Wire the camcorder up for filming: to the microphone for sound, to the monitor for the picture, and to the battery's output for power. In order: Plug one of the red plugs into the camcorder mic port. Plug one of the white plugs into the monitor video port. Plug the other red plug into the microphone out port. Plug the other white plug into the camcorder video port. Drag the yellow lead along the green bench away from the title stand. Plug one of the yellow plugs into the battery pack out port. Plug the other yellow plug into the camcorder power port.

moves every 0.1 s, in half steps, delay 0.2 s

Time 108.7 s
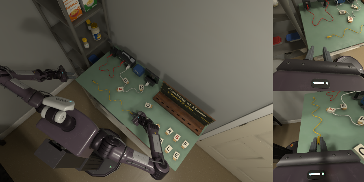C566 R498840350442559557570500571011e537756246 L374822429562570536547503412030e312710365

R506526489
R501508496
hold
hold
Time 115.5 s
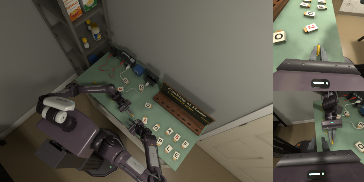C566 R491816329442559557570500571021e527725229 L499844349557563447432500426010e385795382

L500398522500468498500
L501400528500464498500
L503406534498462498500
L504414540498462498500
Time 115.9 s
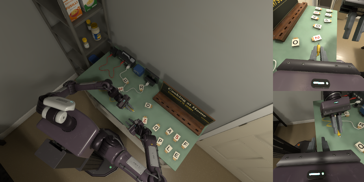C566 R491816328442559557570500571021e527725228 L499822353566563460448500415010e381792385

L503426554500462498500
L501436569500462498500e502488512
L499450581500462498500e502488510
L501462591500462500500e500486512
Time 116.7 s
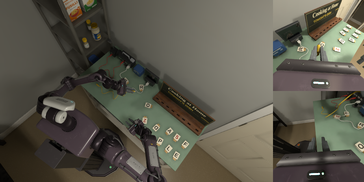C566 R491816329442559557570500571021e527725228 L501797384579561503503500400010e379787391

L497524596502462498500
L496538590502460498500
L495556580502460498500
L493572572502462500500
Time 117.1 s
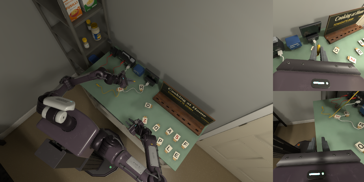C566 R491816329442559557570500571021e527725228 L501801406575561525532500405010e376786391

L494584562502462500500
L494594552502462498500
L494600548502462498500
L495596547502464498500
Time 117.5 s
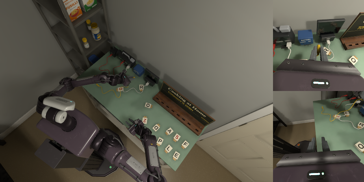C566 R491816328442559557570500571021e527725228 L500817422565560546558500419010e375788389

L507576543502476500500
L518554538502488500500
L526540534
L525534530
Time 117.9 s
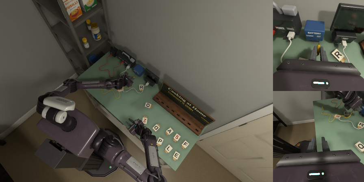C566 R491816328442559557570500571021e527725228 L501836432554559560575500433010e381790388

L515518518
hold
hold
hold
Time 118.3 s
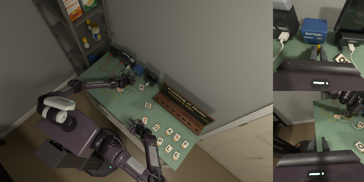C566 R491816329442559557570500571021e527725228 L506842438553559561575500434010e390789386

hold
hold
L505500505
L510500511
L512498512
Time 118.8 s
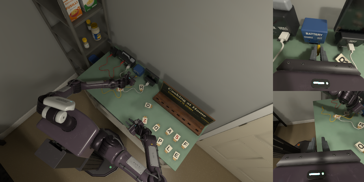C566 R491816328442559557570500571021e527725228 L506842438553559561575500434010e390789386

L510498513
L511496516
L516496522
L513496520
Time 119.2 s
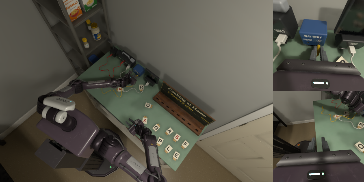C566 R491816328442559557570500571021e527725228 L508842440553559560575500434011e393788386

hold
hold
hold
L508496515
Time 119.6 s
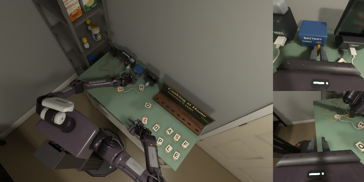C566 R490816328442559557570500571021e527726229 L510842441553560560575500434010e396787385

L511496516
L503496508
L496496501
L495496497
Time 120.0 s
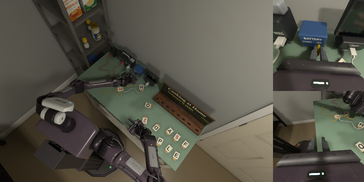C566 R490815328442559557570500571021e527726229 L510842441553560560575500434010e397787385

hold
hold
hold
L498496498
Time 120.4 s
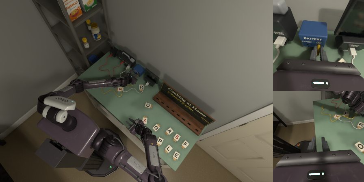C566 R491816329442559557570500571021e527725229 L510842441553559560575500434010e395787386

L498496500500500500510
hold
hold
hold
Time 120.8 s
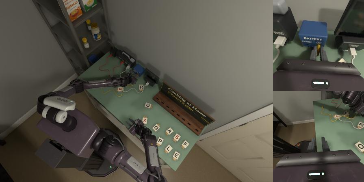C566 R491816329442559557570500571021e527725228 L510842441553560560575500434010e395787386

hold
hold
R495500507500500500507 L495496497
R484512541500506498500 L483478482e478510500
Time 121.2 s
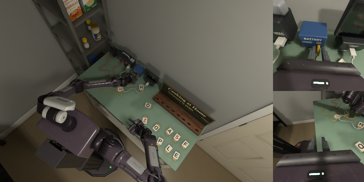C566 R491816328442559557570500571021e527725228 L510842441553559560575500434020e395787386

R474524579498512498500 L469458469
R467530598498514498500 L462448464
R468530600497514496500 L460448468500498498500
R469530598497514496500 L438450490500494500500
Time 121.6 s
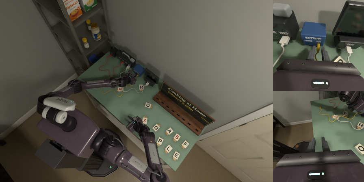C566 R488819337445559559573500568022e531734233 L506837438553559560575500434020e389789386

R469530596498514498500 L413454512500488500500
R467528598498514498500 L401456526500484500500
R467528598497514496500 L400460530500484500500
R469530596497514496500 L398466535500482500500
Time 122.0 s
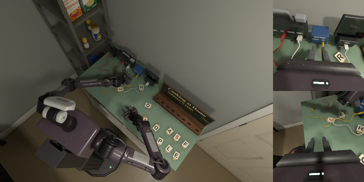C566 R482826360452561563580501560028e537757249 L494827435551559563578500438020e376789389

R469532596498514498500 L397472537500480500500e436498490
R469530596498514498500 L397474537500480500500e437500486
R472526588498514498500 L397476537500480500500e439496488
R482516554 L397478537500478500500e443492487
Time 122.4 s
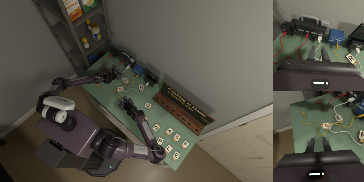C566 R475833382460563566586501552028e535774268 L472819442542559569586500448020e359788388

R492504515 L404480532500480500500e451494484
L440486516502488502500e472496488
R501498494 Le495500497
hold
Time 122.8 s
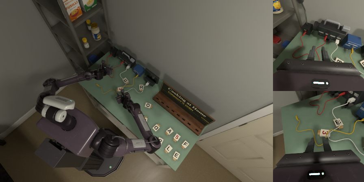C566 R471837395464564568589501546028e531781280 L449815451531559574593499462020e346787385

L502500500
hold
hold
L499498496
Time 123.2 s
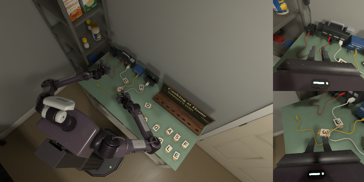C566 R471837394464564568589501546028e531781280 L447814451529559575593500464020e344787384

hold
hold
hold
L499498496 B500500504
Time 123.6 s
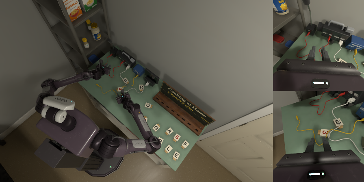C566 R471837394464564568589501546028e531781280 L447814451529559575593500464020e344786384

B500499516
B499499533
B499499549
B499499560
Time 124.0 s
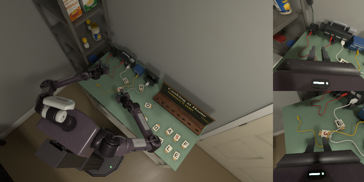C566 R468837396462564567587501549028e531781282 L442814452527559576594500467020e343786383

B500498565
B500498564
B499499559
B499499548
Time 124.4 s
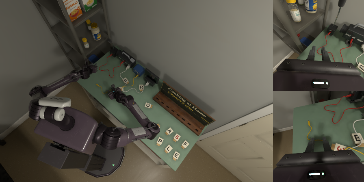C566 R447837404450564558577501564028e531781302 L412814454513559580599500484020e328786369

B500499534
B500500517
hold
hold
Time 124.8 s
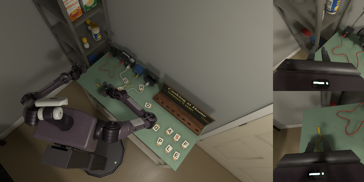C566 R432837407443564551568501574028e528781320 L390814452502559581600500497020e317786355

hold
hold
L500498498
hold
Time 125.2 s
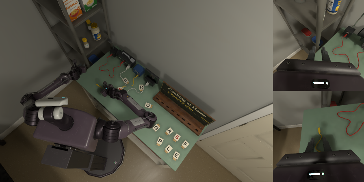C566 R432837407443564551568501574028e527781320 L390814452502559581600500498020e316786354

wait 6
R496500501
R479514520
R460528541502498500500
R451534550502496500500
R453534548
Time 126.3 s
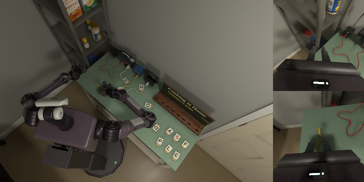C566 R430838409443564551568501574028e525782322 L390814452502559581600500498020e316786354

R463532534502498502500
R475528520
R487524510
R494520503
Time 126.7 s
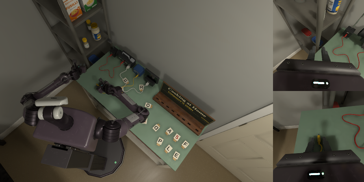C566 R420846419442563551566500575028e514787331 L390814453502559581600500498020e316786354

R500512500
hold
hold
R500502500500500500473
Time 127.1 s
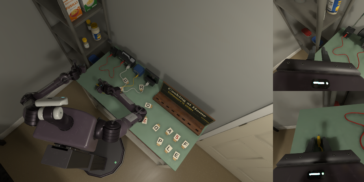C566 R418850421441563551566500575028e511789333 L390814452502559581600500498020e316786354

hold
hold
hold
R500502498
hold
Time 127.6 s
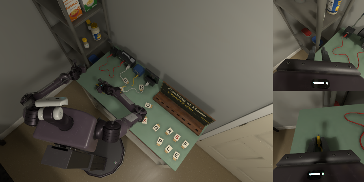C566 R418850421441563551566500575020e511789333 L390814452502559581600500498020e316786354

hold
hold
R500456498
R500410498500502500500
R507392503500512500500
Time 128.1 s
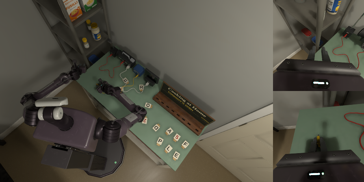C566 R418850421441563551566500576010e511789333 L390814452502559581600500498020e316786354

R511398504500522500500
R513402508500532500500
R516406512500536500500
R516408512500538500500
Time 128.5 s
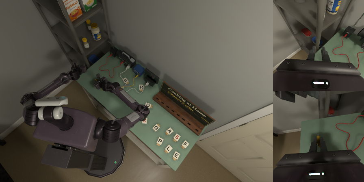C566 R420827422448563557574500567010e516784334 L390814452502559581600500498020e316786354

R518408511500538500500
R525412514500538500500
R534420521500538500500
R545432529500538498500e461498535
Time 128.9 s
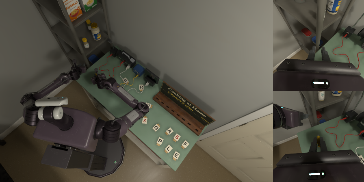C566 R424807425466563570590500543010e514781338 L390814452502559581600500498020e316786354

R556442535500538498500
R566456542500538500500
R572470547500538500500
R576488546500538500500
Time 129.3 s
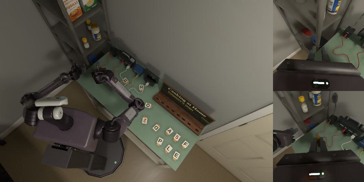C566 R434793432487563577599500516010e507780345 L390814452502559581600500498020e316786354

R578504544500540500500
R574520543500538500500
R569536541500538500500
R564554534500538500500
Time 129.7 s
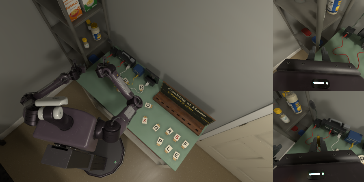C566 R450792443510563577599500487010e504778349 L390814452502559581600500498020e316786354

R555568528502538500500
R546582521502538500500
R539592516500536500500
R535594515500536500500
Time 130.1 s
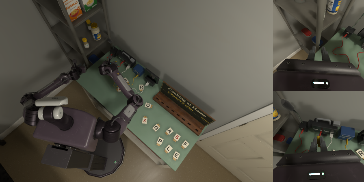C566 R464805451532563570591500458010e504776350 L390814452502559581600500498020e316786354

R535588517502536500500
R534572521502524500500
R532552525500510500500
R531538529
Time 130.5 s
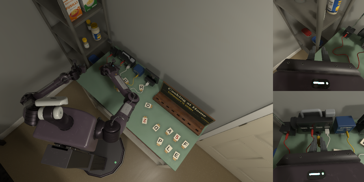C566 R471825456550563559577500436010e498775354 L390814452502559581600500498020e316786354

R529532528
R519518515
hold
hold
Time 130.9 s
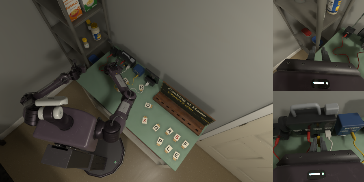C566 R477834462552563558575499434010e493773357 L390814452502559581600500498020e316786354

R501498496
R502498498
R507498503
R511500508
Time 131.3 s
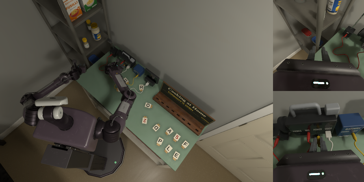C566 R478834463551563558575500434010e493773357 L390814452502559581600500498020e316786354

R514500510
R514498512
R514496514
R519496517
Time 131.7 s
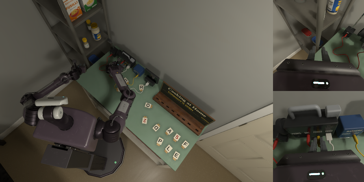C566 R480834465551563558575500434011e492772358 L390814452502559581600500498020e316786354

R519496517
hold
hold
R522498521
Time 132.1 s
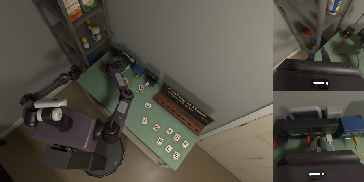C566 R481834466551564557575499434011e489771359 L389814452502559581600500498020e316786354

R527496526
hold
hold
hold
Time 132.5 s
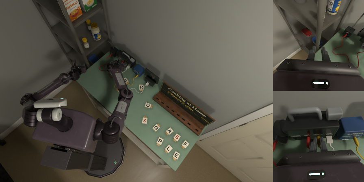C566 R482834467551565557575498434011e488771359 L390814451502559581600500498020e317786355

hold
R524498522
R522498521
R511498508
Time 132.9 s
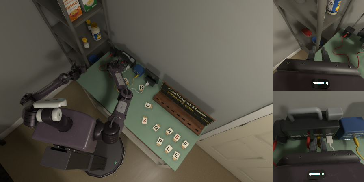C566 R482834467551565556575498434011e488771359 L390814452502559581600500498020e317786355

R501498496
R499498494
R499498494
hold
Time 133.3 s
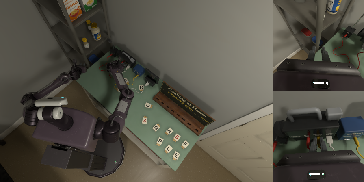C566 R482834467552564557575499434011e489771359 L390815453502559581600500497020e317786355

hold
R500498498
R500498498500500500511
hold
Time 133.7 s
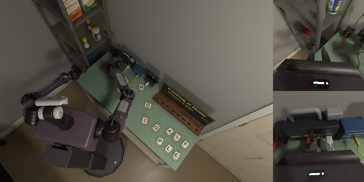C566 R482834467551563558575500434011e491771358 L390814452502559581600500498020e316786354

hold
hold
hold
hold
